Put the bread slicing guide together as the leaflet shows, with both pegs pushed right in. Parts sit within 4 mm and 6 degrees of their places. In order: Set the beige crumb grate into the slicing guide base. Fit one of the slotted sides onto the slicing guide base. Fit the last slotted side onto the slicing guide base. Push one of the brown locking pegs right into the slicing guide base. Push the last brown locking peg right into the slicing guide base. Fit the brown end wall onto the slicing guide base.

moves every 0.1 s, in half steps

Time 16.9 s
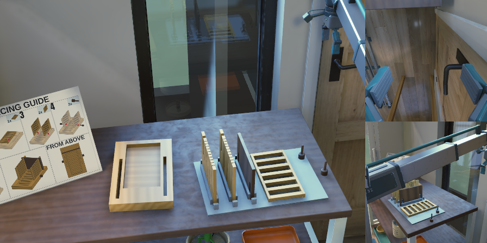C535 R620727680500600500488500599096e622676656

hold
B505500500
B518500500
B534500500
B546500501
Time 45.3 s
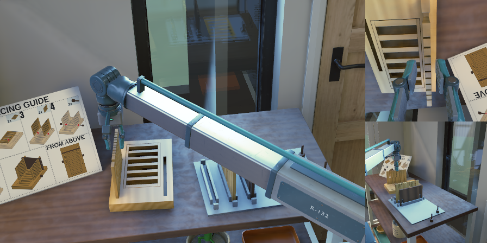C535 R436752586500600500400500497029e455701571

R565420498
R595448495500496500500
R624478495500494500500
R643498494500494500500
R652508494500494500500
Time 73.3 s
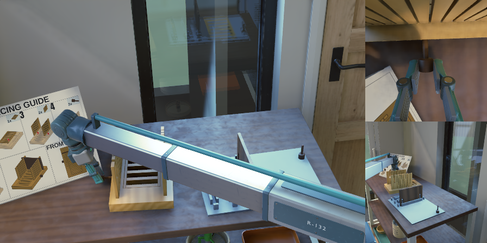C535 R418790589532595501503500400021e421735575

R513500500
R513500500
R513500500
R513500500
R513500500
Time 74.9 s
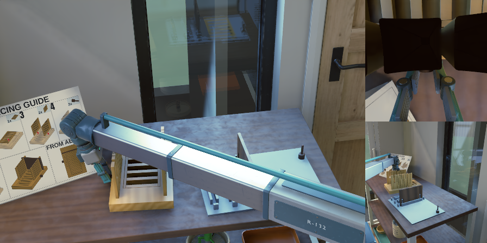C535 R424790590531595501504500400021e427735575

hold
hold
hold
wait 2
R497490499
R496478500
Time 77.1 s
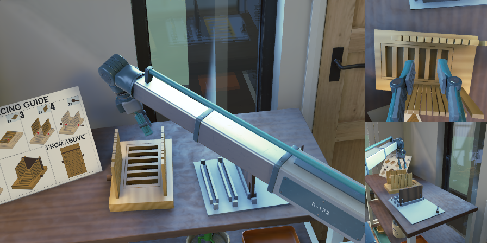C535 R464745595534594505514500401034e464696576

R662500519500488496500
R662500519500488496500
R662500519502488495500
R662500519503488496500
R662500519503488496500
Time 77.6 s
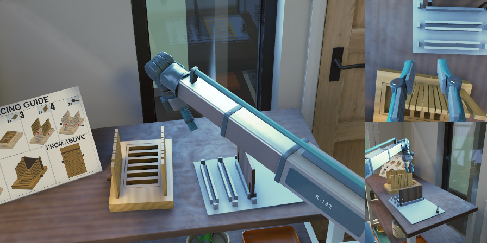C535 R499745599536593509523500403034e495697576

R662500519500488496500
R662500519500488496500
R659506518500488496500
R656514517503488496500
R652532517503488496500
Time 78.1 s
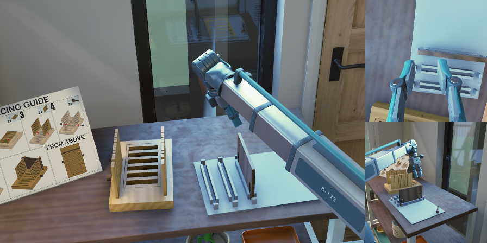C535 R533746603536592512532500405034e526699576

R646550515502488495500
R640570516500488496500
R633582514501490497500
R629590516501490497500
R624592514503490496500
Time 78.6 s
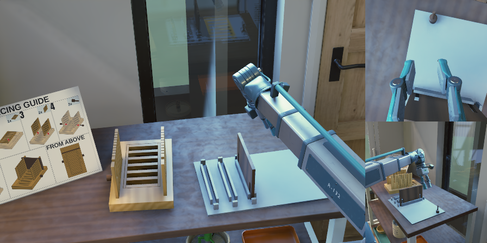C535 R563761607537591516539500408034e553712575

R607586511503492496500
R586576508501494497500
R556558507502496499500
R533540504
R514520502
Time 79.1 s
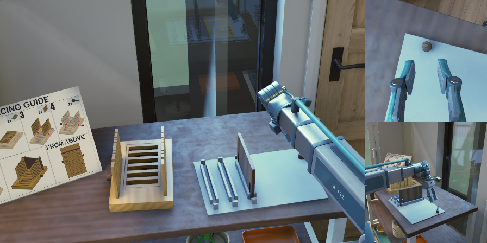C535 R580776609538591519543500410034e567725574

hold
hold
hold
R503508501501500497500
R506518504502500495500
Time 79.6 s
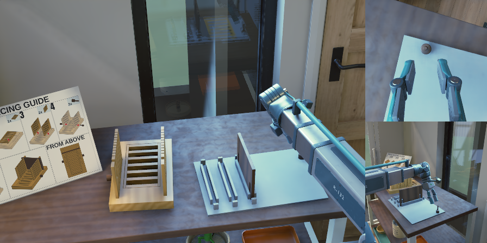C535 R581777609538590519544500410034e568726574

R512536507504500489500
R518550509507500486500
R522558509508500480500
R523560511508500480500
R518548509508500485500
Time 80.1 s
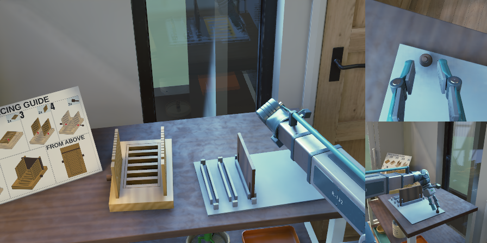C535 R585788611549584523543500410034e566737574

R512536507506500490500
R506518504504498494500
hold
hold
hold
R502500499500500500466
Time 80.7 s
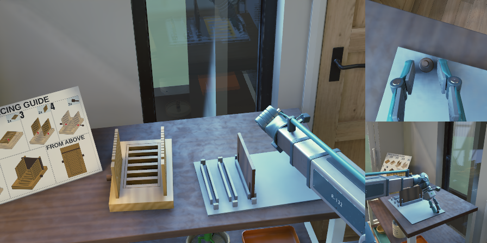C535 R586791611551582526544500410034e566742574

hold
hold
R500500500
hold
hold
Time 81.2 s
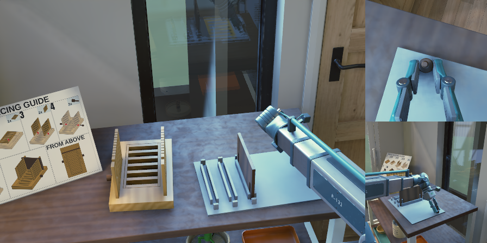C535 R586792611551582525544500410021e566742574

hold
hold
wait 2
R500492500499500503500
R500484500496500506500
R501478502492502517500
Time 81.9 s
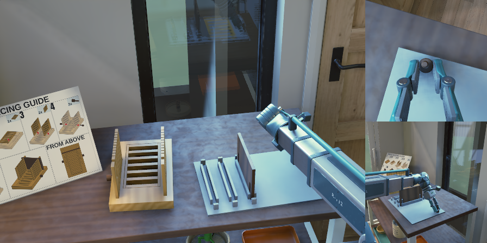C535 R586790611550583525544500410020e567741574

R503478501485500529500
R504484503477500549500
R505492502468500564500
R506500504463500577500
R504504505460500583500
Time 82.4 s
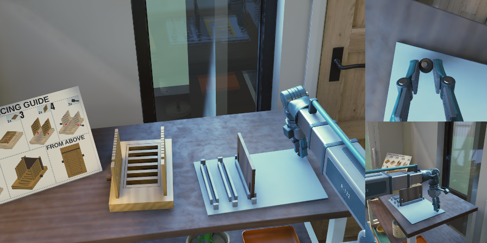C535 R587788612512599506544500410020e582731582

R504506505459500586500
R504506505460500588500
R506506504460500588500
R507506506460500588500
R507506506462500582500
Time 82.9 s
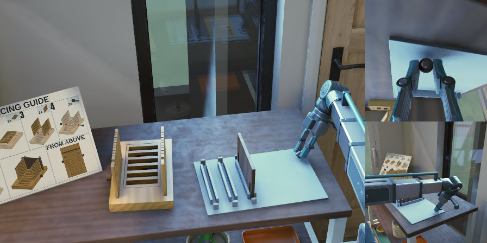C535 R588789613452585477544500410020e612738599

R507508506464500574500
R506510504472500558500
R505512502479500541500
R503512501487500524500
hold
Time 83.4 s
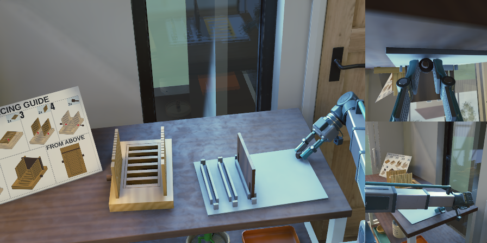C535 R589791613426558465543500410020e628754608

hold
hold
hold
R500502500500500500510
hold
hold
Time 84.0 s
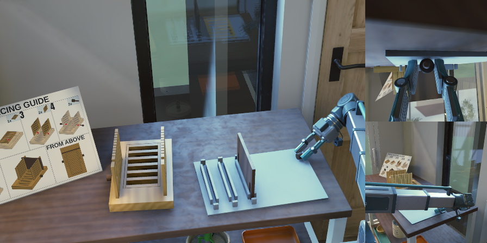C535 R589792613426557464543500410030e629755609

hold
hold
hold
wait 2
R500498500505500491500
R497496499511500477500
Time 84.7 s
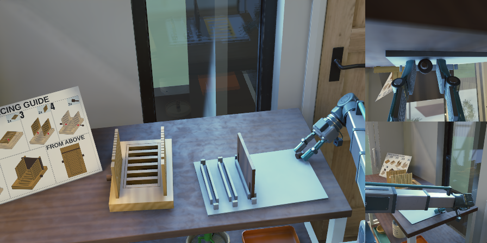C535 R589792613426558465543500410031e628755609

R494492496522500457500
R491492495529500440500
R491492495536500426500
R488496494540500417500
R488498494543500413500
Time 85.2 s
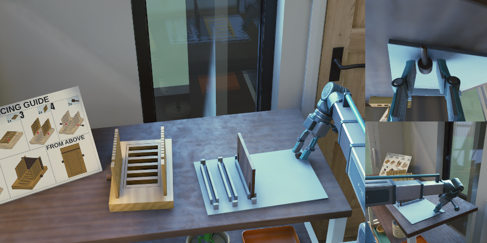C535 R587791612459589480543500410031e611738599

R488500494543500413500
R488502494541500414500
R487506495539500419500
R489506496532500436500
R492506497523500456500
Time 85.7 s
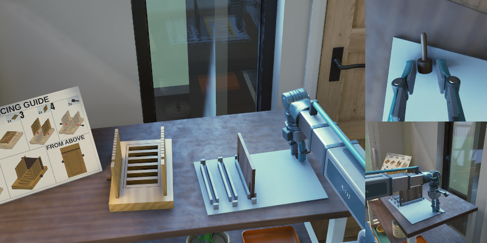C535 R585791611517598508543500410031e581734582

R496502500512500474500
hold
hold
hold
hold
R502502499500500500469
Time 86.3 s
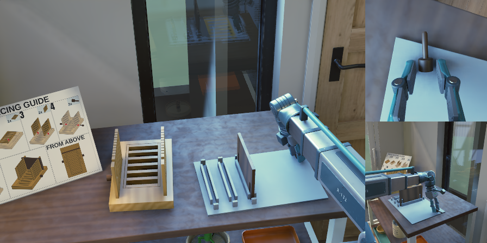C535 R584792611528595513543500410031e575736580

hold
hold
R500500500
hold
hold
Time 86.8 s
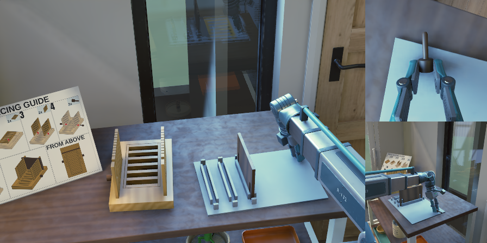C535 R584792611528595513543500410021e576736579

hold
hold
R495490498500496500500
R488478497500490500500
R471454494500474500500
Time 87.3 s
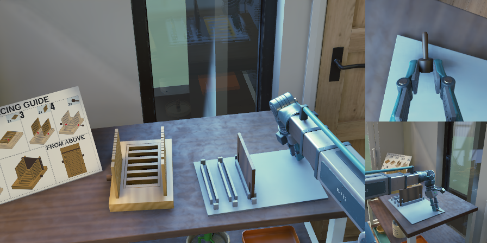C535 R583790611527595514547500412020e575735579

R452430492500456500500
R427408486500436500500
R408392484500420500500
R396384481502410499500
R389382480500404500500
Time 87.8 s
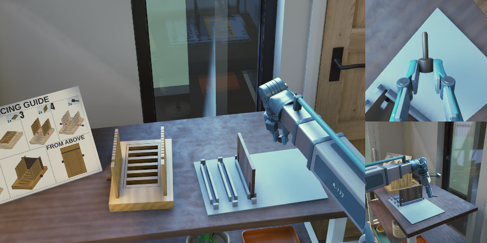C535 R566769608517595526584500446020e567719571

R386388479500402500500
R386400479501400502500
R386422479501400502500
R385446477501400502500
R383470478500400500500
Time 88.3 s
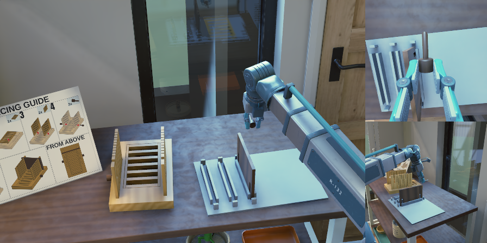C535 R542751603495595531599500516020e557703564

R382486476500398500500
R384502475500398500500
R387514476501400502500
R390538477499404503500
R394562477499408503500
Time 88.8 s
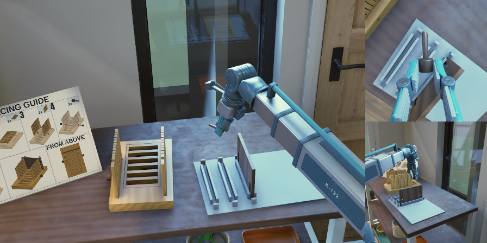C535 R518754598476595520563500578020e545703565

R398590477500412500500
R403612477500414500500
R413624479500422500500
R423626481498430501500
R442614485501448502500
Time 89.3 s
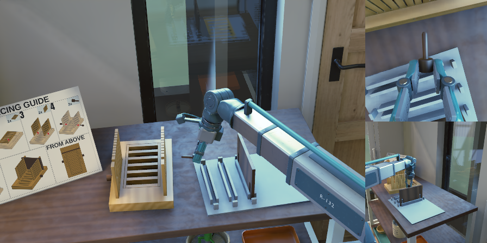C535 R498778593469595503509500600020e532722571

R460598490501464502500
R480570494500480500500
R492546497
R497524499
hold
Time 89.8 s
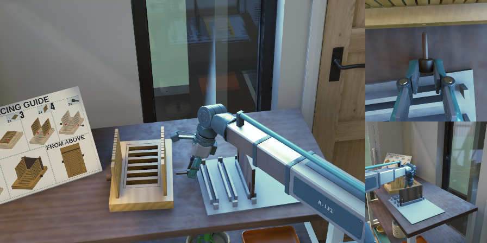C535 R494790592469595499497500600020e527735573

hold
R501500502
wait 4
R496500500
R491498500
R487498500
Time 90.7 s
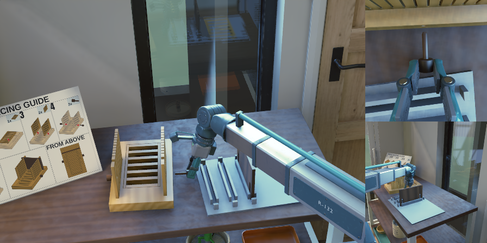C535 R494790592469595499497500600020e526735573

R485498501
R485500501
R487500500
R487500500
R486500498
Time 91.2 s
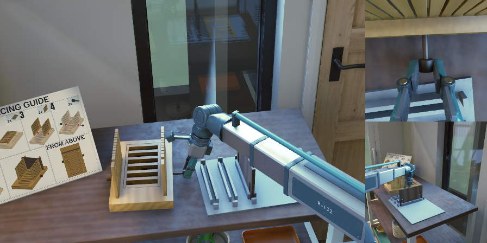C535 R491790592469595499497500600020e524735573

R484500499
R484500499
R487500500
R487500500
R487500500
